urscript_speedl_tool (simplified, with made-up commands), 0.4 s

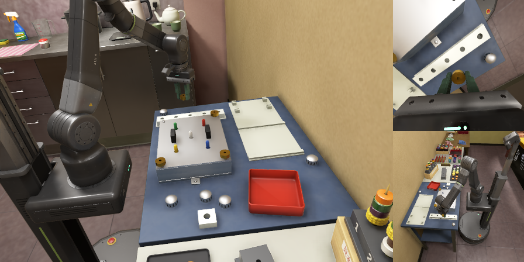R -108 512 1070, 0 100 0, -89 0 45, 31. Base. Camera 608, -5 54 84, 100 10 0

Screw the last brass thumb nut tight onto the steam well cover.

speedl(in_tool([0.201, 0.010, -0.006, 0.00, -0.01, -0.64]), a=5)
rq_move(254)
set_base([0.000, 0.000, 0.000])
